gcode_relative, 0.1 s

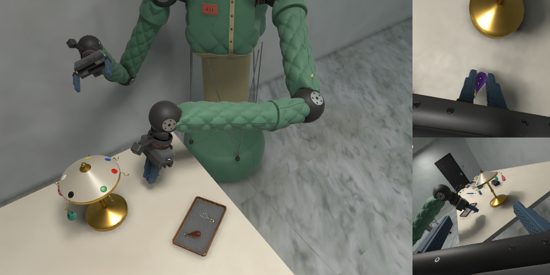R 610 -387 200, 91 41 -7, 37 -87 -32, 110. L 880 -141 54, 30 -28 -91, -69 -73 0, 19. Camera 1415 132 789, -69 -12 -71, -14 99 -4

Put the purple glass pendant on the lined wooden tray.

T2 G91 G1 X5.5 Y10.4 Z7.2 A0.1 B0.2 C3.5 S12.7
